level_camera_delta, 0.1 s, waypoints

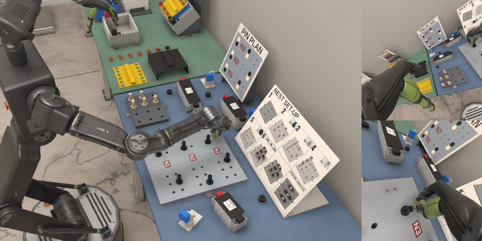R 147 1136 1117, 0 100 0, 51 0 86, 9, tips 15 35 125, 24 58 126, 7 58 126, -10 42 58, -22 42 52. L -307 739 1318, 0 100 0, -85 0 -53, 96, tips 15 12 123, 21 -106 124, 4 -106 125, -13 -107 122, -28 -104 102. Base. Camera 1174, 0 69 73, 100 0 0

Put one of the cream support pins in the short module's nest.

R500511500500500500491t500508498i499498499m500496499r500499501l500500500 L500500501
